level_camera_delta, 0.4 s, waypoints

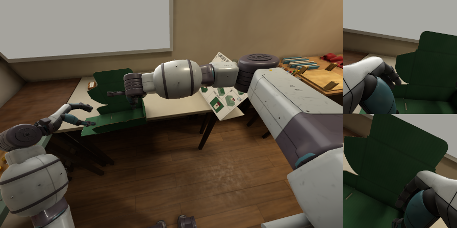R -227 487 485, -16 99 1, -25 -5 97, 26, tips 21 35 153, 30 81 154, 5 82 155. L -441 481 390, 54 73 43, 47 17 -87, 80, tips 22 -7 154, 30 -108 155, 6 -108 154. Base. Head -10 50. Camera 618, 0 77 64, 100 0 0

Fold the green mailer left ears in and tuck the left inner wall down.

R480529502503451483501t500500500 L489505486496475485499t500500500i500500500m500500500 B500500500
